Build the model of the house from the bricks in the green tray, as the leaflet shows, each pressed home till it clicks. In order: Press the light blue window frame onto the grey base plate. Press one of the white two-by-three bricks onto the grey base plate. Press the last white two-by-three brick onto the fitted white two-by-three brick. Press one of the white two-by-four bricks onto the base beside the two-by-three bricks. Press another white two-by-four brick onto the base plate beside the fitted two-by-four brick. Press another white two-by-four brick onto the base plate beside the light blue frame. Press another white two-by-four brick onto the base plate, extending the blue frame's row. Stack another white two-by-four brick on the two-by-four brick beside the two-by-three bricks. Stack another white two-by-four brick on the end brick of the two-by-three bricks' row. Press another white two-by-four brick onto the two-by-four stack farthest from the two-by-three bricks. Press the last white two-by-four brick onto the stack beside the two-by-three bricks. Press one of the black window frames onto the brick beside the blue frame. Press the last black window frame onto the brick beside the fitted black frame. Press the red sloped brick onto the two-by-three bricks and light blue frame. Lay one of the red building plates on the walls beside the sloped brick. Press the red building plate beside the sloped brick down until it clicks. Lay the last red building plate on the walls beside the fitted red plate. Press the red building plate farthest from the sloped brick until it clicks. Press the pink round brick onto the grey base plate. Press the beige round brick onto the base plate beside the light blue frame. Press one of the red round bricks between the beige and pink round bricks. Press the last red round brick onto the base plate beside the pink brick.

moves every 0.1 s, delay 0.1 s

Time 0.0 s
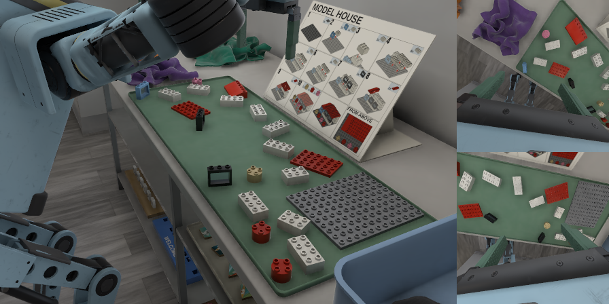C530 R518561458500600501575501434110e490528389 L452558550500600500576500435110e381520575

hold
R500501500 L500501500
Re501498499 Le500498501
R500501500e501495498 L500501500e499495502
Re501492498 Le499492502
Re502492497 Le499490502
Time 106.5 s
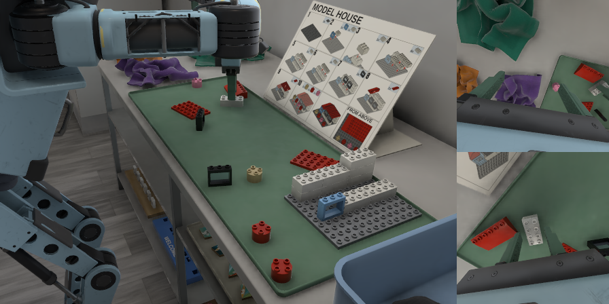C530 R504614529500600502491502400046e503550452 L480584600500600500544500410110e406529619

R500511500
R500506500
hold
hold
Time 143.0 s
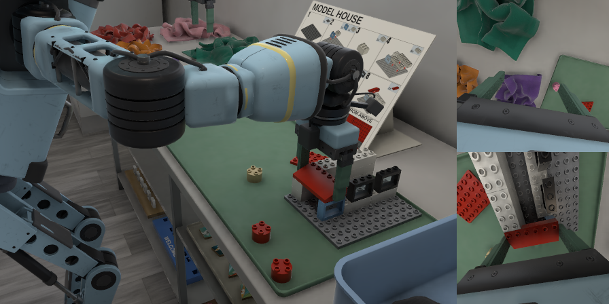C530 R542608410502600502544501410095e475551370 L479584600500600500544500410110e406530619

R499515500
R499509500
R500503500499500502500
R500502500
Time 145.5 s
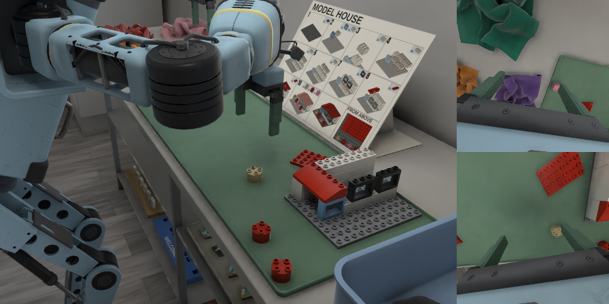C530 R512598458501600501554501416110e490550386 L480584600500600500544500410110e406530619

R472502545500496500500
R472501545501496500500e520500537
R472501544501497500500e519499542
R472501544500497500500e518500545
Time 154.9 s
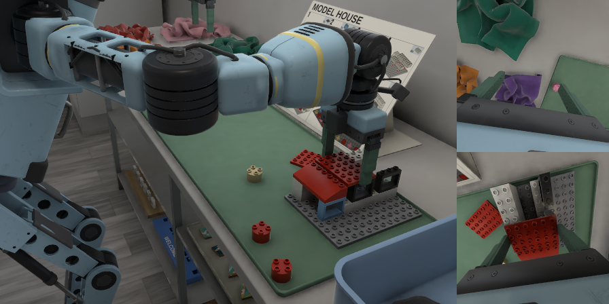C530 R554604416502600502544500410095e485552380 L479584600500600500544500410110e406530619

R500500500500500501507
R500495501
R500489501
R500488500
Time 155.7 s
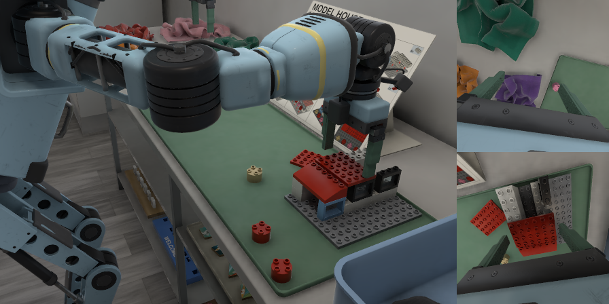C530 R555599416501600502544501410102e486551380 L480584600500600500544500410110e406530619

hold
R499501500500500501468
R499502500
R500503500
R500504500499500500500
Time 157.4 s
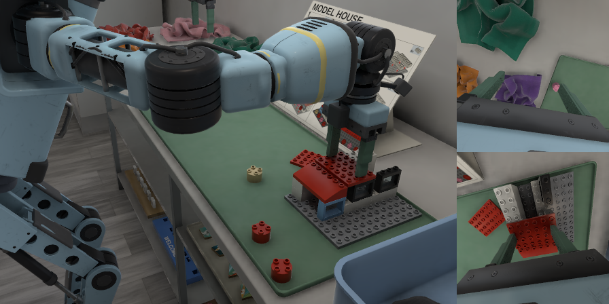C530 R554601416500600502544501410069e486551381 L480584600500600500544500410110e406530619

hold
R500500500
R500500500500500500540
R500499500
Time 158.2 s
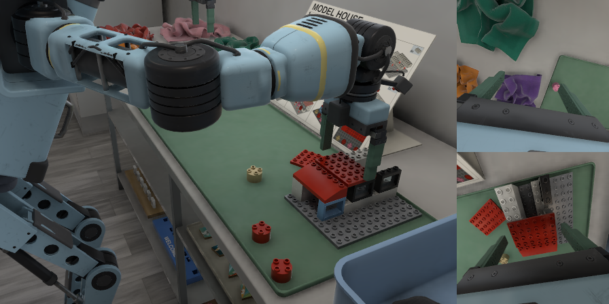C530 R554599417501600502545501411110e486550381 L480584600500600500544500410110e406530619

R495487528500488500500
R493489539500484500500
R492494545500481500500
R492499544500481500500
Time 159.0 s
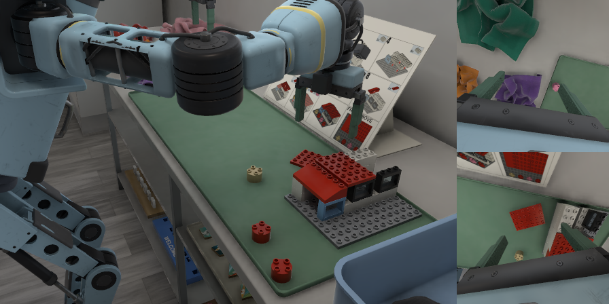C530 R549597445500600501577500436110e493550391 L480584600500600500544500410110e406530619

R499509504500498500500
hold
hold
hold
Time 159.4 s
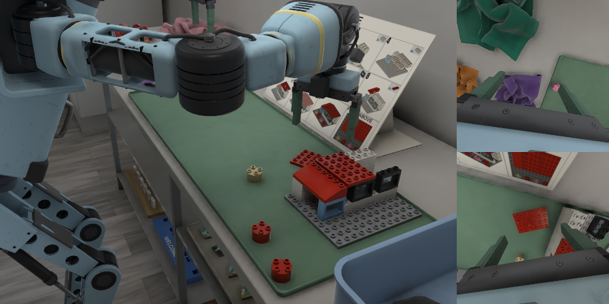C530 R549599447501600501579500439110e494550393 L480584600500600500544500410110e406530619

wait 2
R500507501
R499514503
R499523503
R499529502
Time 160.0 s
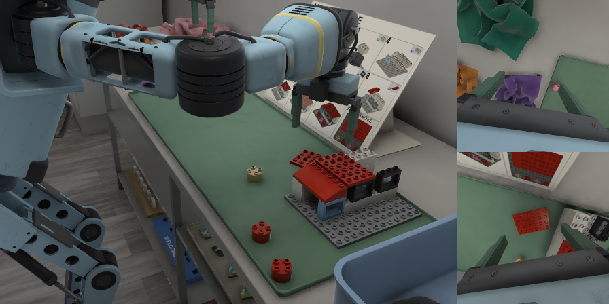C530 R549603447500600501579500439110e494552393 L480584600500600500544500410110e406530619

R499533501
R500531501
R500525500
R500517500
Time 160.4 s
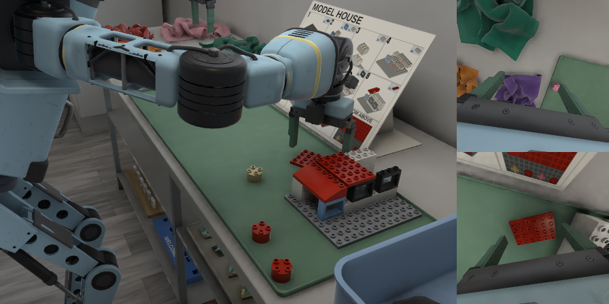C530 R549617448500600501579500438110e494557394 L480584600500600500544500410110e406530619

R500509500
hold
hold
R500500500500500500460
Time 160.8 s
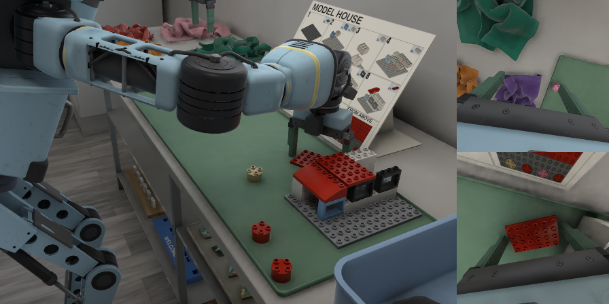C530 R549620448500600501579500438110e494558394 L480584600500600500544500410110e406530619

R500500500500500500460
R500500500500500500460
R500500500500500500490
R500500500500500500490
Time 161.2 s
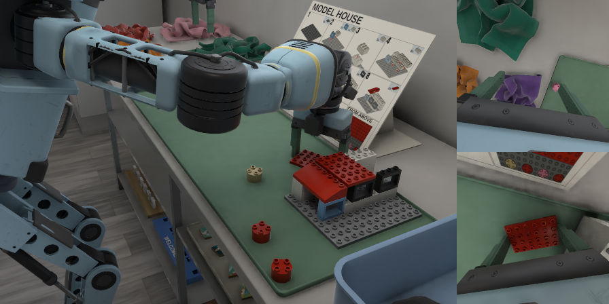C530 R549620448500600501579501438095e494558394 L480584600500600500544500410110e406530619

R500500500500501500490
R500498500
R500493500
R500484500e500491498
R500473500
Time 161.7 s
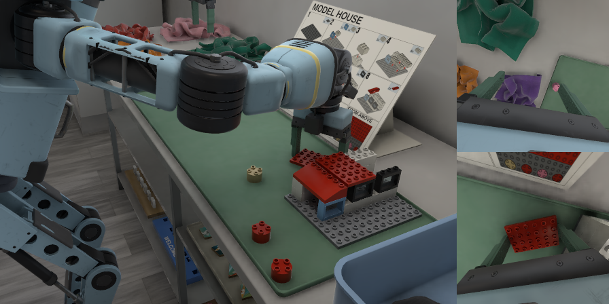C530 R549618448500600501578501438095e494556393 L480584600500600500544500410110e406530619

R501463500
R502455499
R508460491500504500500
R520472478500512500500
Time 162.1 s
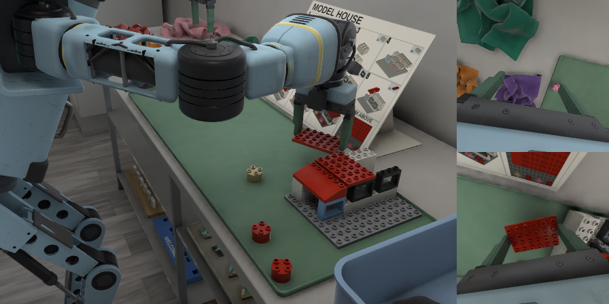C530 R549604448500600502578501438095e494552393 L480584600500600500544500410110e406530619

R528485469500517500500
R532493465500519500500e503493505
R530499467499518500500
R526502471499516500500
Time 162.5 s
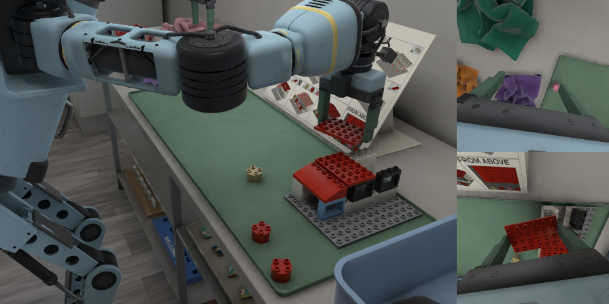C530 R560595436500600502563502422095e495549394 L480584600500600500544500410110e406530619

R521507477499512499500
R516510482500509499500
R511510489500506500500
R505509495
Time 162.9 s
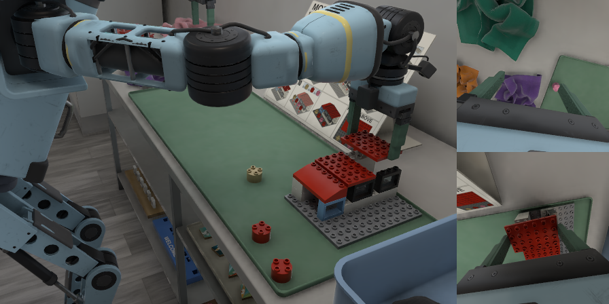C530 R570598424500600502545502411095e497550399 L480584600500600500544500410110e406530619

R501506499
hold
R500500500
hold
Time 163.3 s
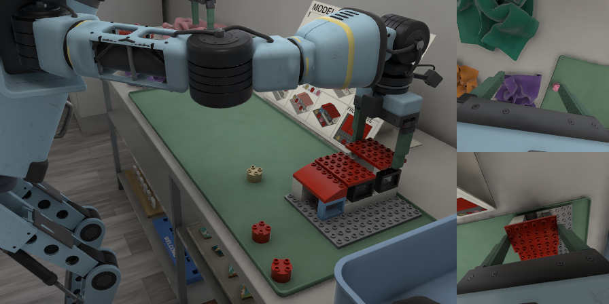C530 R570600424500600502544501410095e497550399 L480584600500600500544500410110e406530619

hold
R500500500
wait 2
R498504500
R496507500
R496508499
R498507499
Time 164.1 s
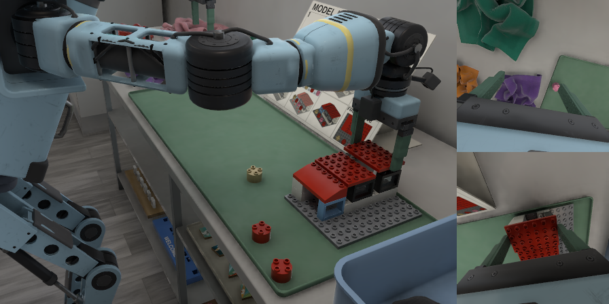C530 R570602424500600501544501410095e497551398 L480584600500600500544500410110e406530619

R499504498
R500502498
R499502499
R499502501
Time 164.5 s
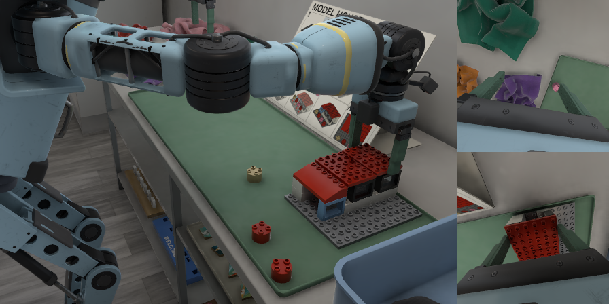C530 R569603423500600502544501410095e496552397 L480584600500600500544500410110e406530619

R499505501499500499500
R500510501
R500514500499500500500
R500517500498500499500
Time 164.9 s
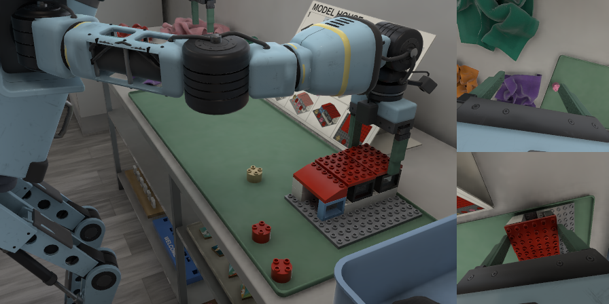C530 R569603423502600502544501410095e496552397 L479584600500600500544500410110e406530619

R500517500
hold
R500509500499500502500
R500504500500500503500
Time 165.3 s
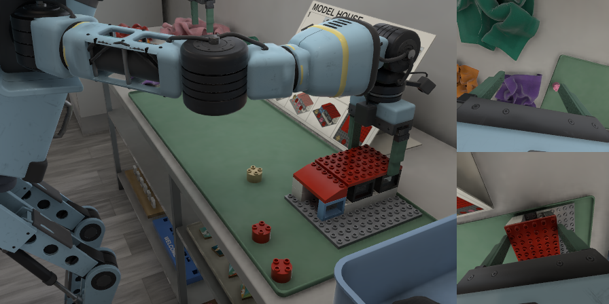C530 R569604423503600501544500410095e496552396 L479584600500600500544500410110e406530619

R500503500
hold
hold
hold
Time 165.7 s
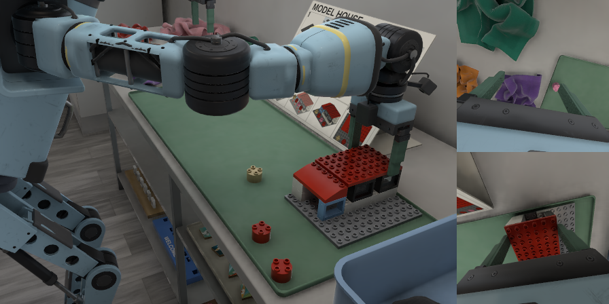C530 R569604423502600501544500410095e496552397 L479584600500600500544500410110e406530619

R500501501500500501510
R500500500500500501507
R500495500
R500489501
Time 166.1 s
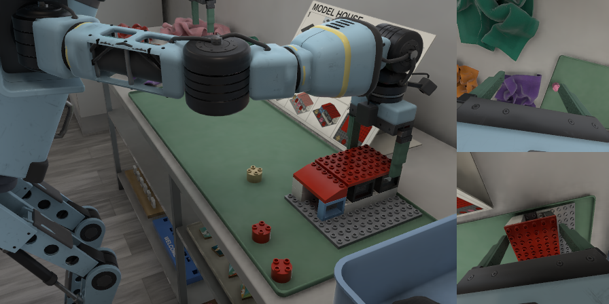C530 R569604423501600501544501410102e496552397 L480584600500600500544500410110e406530619

R500488501
R500491500
hold
R500499500
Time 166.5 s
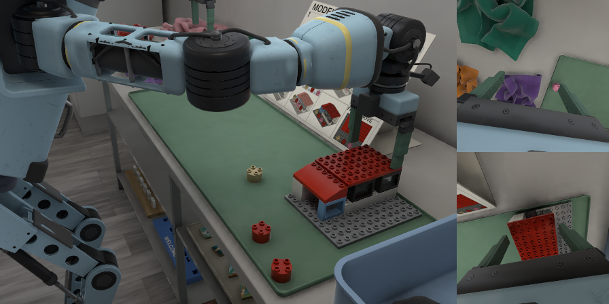C530 R569599423501600501544501410102e497551397 L480584600500600500544500410110e406530619

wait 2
R500501499501500500468
R499502499
R499503499
R500504500
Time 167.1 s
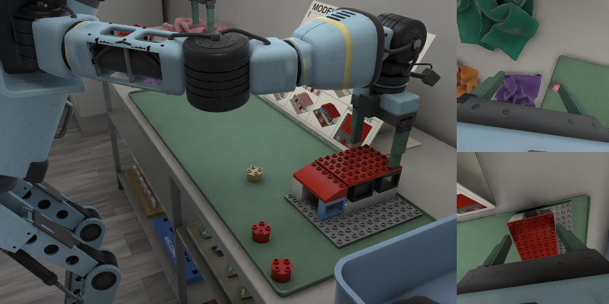C530 R569600423501600502544502410076e496551396 L480584600500600500544500410110e406530619

R500507500498500500500
R500509500497500499500e499499499
R500510501
R500513500
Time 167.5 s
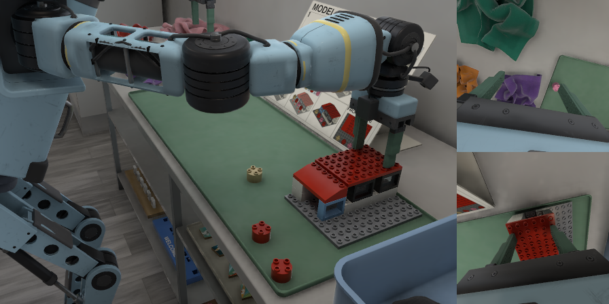C530 R569601423502600500544499410069e496550396 L479584600500600500544500410110e406530619

R500514500498500500500
R500514500498500500500
R500514500499500501500
R500513500501500502500
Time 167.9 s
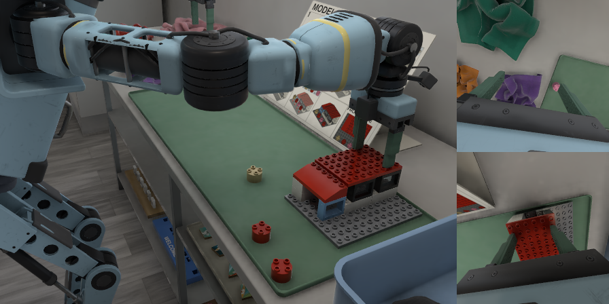C530 R569601423502600502544501410069e496551396 L479584600500600500544500410110e406530619

R500507500
R500502500
R500500500500500500500
hold
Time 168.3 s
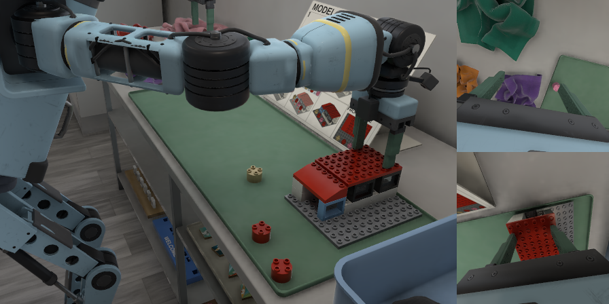C530 R569601423500600502544501410070e496551396 L480584600500600500544500410110e406530619

hold
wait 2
R500499500
R500493500
R500486500
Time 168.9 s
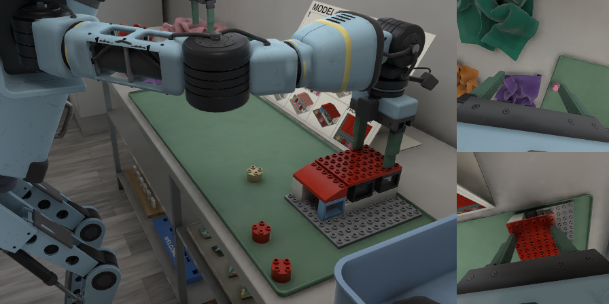C530 R569601423500600502544501410070e496550396 L480584600500600500544500410110e406530619

R500483500
R500484500
R500490500
hold
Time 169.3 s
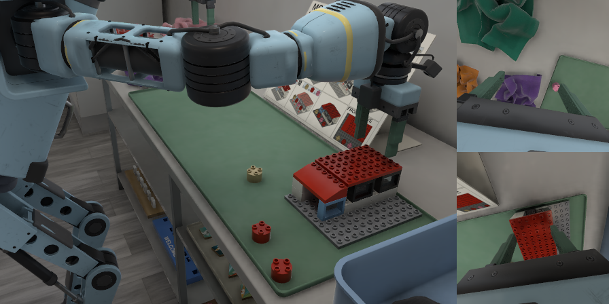C530 R569595423501600502544502410070e496548397 L480584600500600500544500410110e406530619

hold
hold
B500505500
B500512500
B500517500
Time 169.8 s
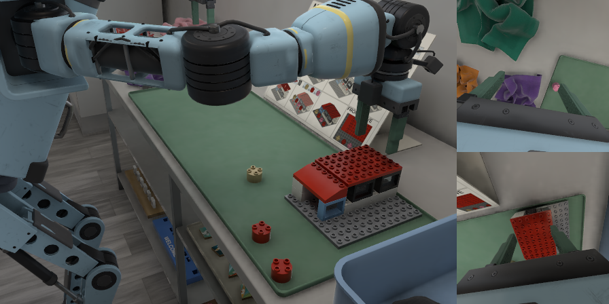C530 R568594424500600502544502410070e495548399 L479584601500600500544500410110e405530621

B500515500
B500508500
hold
hold
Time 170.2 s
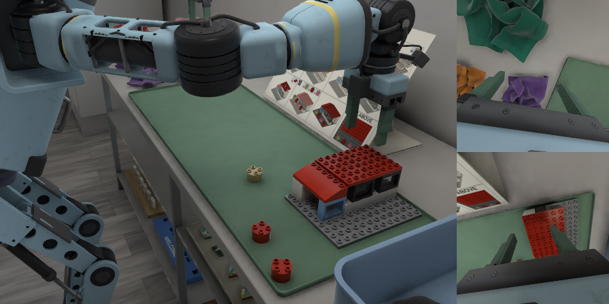C530 R565593430501600502544501410070e494548403 L476585607500600500545500410110e403530625

hold
hold
hold
hold
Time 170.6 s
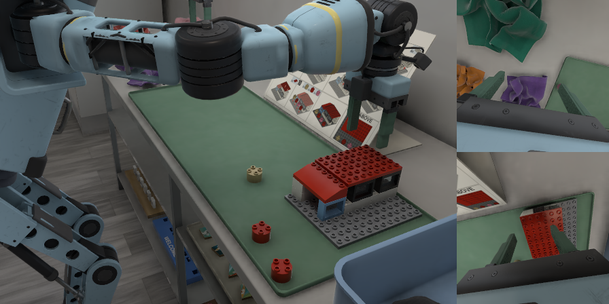C530 R566594429501600502544501410070e494548402 L477584606500600500544500410110e403530625

hold
R497500505500499500476
R492500511500498500500
R486501521500497500500
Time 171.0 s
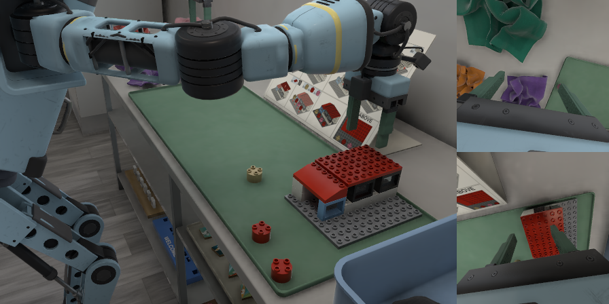C530 R566594429501600502545501411064e494548402 L477584606500600500544500410110e403530625

R480501530500496500500
R475501538500494500500
R472501543500493500500
R470502546501493500500e502501504
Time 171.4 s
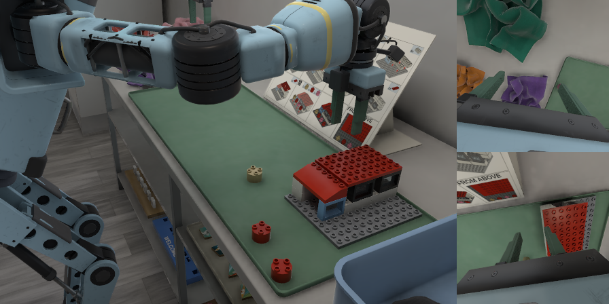C530 R557594442501600502550501414046e493549400 L477584606500600500544500410110e403530625

R470502545501493500500e504498507
R471501544500493500500
R471502544500493500500
R471501546501493500500
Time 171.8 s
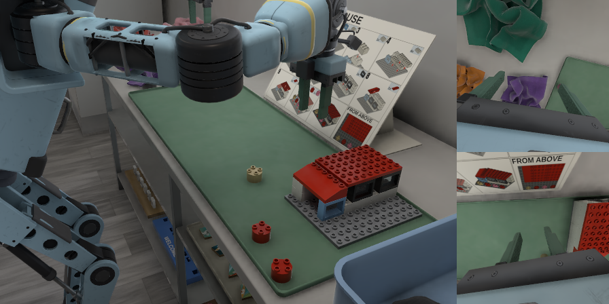C530 R543595464501600501560500420046e495550405 L477584606500600500544500410110e403530625

R470502545501493501500
R470501545500494501500e509499524
R471501545500494500500e509498526
R471501545500493500500e509499530
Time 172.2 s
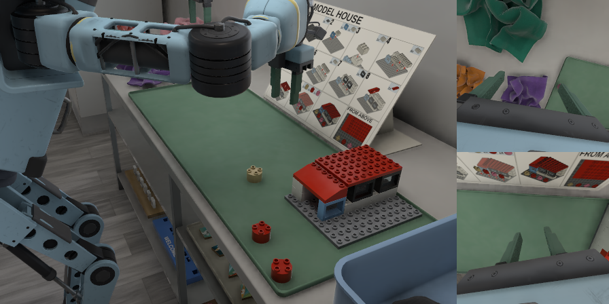C530 R530595484501600502568501427046e499550415 L477584606500600500544500410110e403530625

R470502545500493500500e508501531
R471501545501493500500e507500534
R470502545501493500500
R471501544500493500500
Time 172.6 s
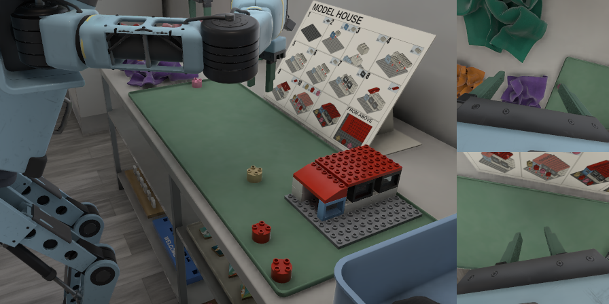C530 R517596503501600502575501434046e502550430 L477584606500600500544500410110e403530625

R470501544500493500500
R470501545500493500500
R470502545500493500500e497498543
R471502545501493500500e495497543
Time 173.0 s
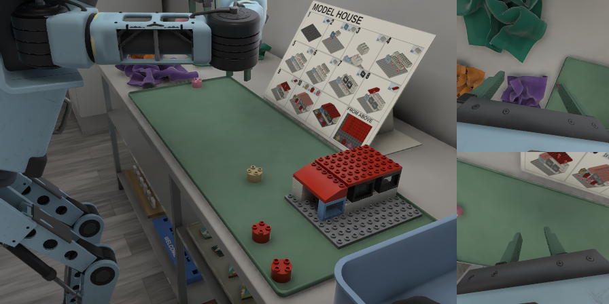C530 R504597523501600501582500443046e502551449 L477584606500600500544500410110e403530625

R471501544501493500500
R470502544500493500500
R471500544500493500500
R470502545500493500500
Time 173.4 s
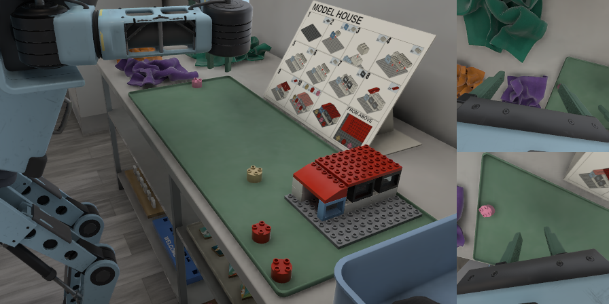C530 R491597543500600501588500452046e498551469 L477584606500600500544500410110e403530625

R471505543501494500500e481499543
R474511538501494500500
R480516531501495499500
R486520521500497499500
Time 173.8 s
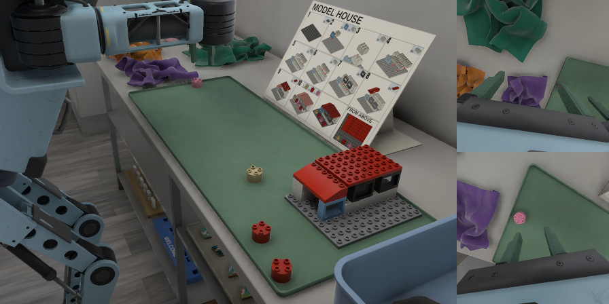C530 R480601560500600501592500460046e489552485 L477584606500600500544500410110e403530625

R492521512500498500500
R497516506
R499511502
R500505500
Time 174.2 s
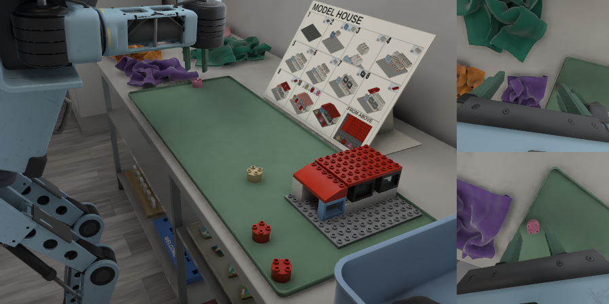C530 R477609565500600501593500462046e487556489 L477584606500600500544500410110e403530625

hold
hold
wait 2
R500504499
R501508499
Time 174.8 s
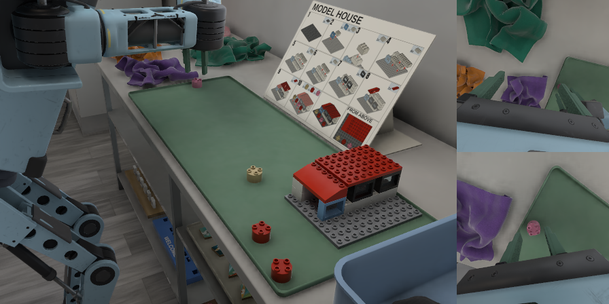C530 R477609565501600502593500462046e487556488 L477584606500600500544500410110e403530625

R501513499500499500500
R500516499
R500515500
R500511500
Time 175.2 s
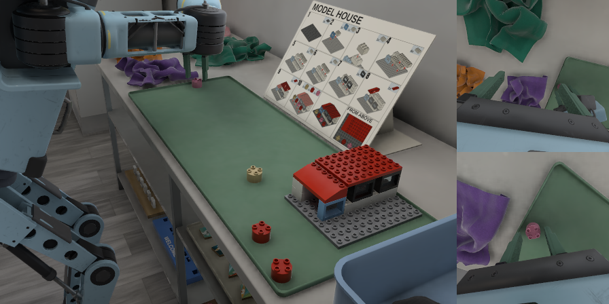C530 R477615565501600502593500463046e487560488 L477584606500600500544500410110e403530625

R500506500
hold
hold
hold
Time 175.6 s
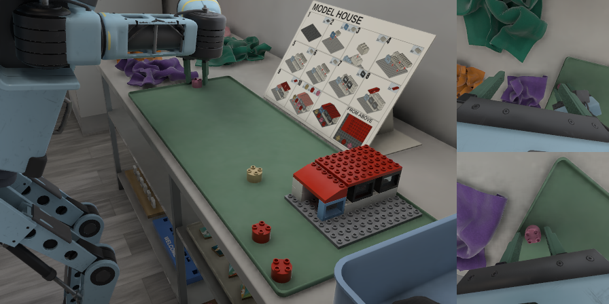C530 R477618565501600502593500463046e486561488 L477584606500600500544500410110e403530625

R500499500500500500460
R500499500500500500460
R500500500500500500461
hold
hold
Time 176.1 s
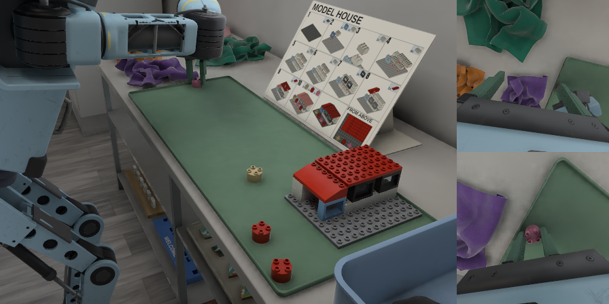C530 R477618565501600502593500463030e486561488 L477584606500600500544500410110e403530625

hold
R500496500e501494500
R500489500
R500479500
R500469500
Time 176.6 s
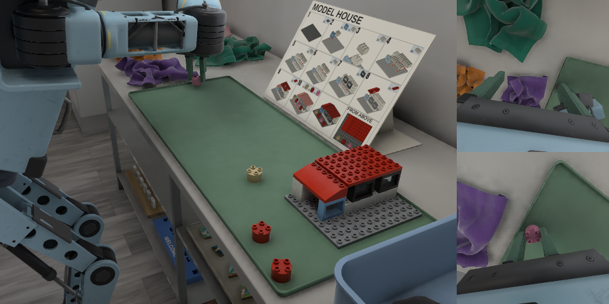C530 R477613565501600502593500463030e487558488 L477584606500600500544500410110e403530625

R500462500
R500461500
R500466500
R501474500e499483501
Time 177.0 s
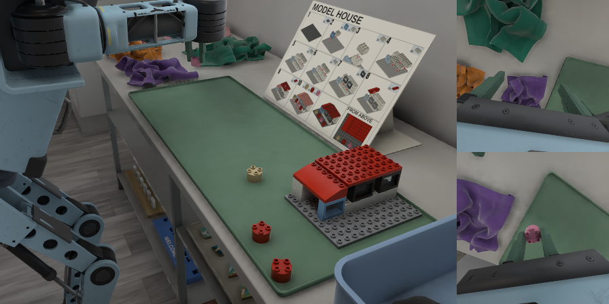C530 R477597565501600502593500463030e487550488 L477584606500600500544500410110e403530625

R500485500
R500494501
hold
hold
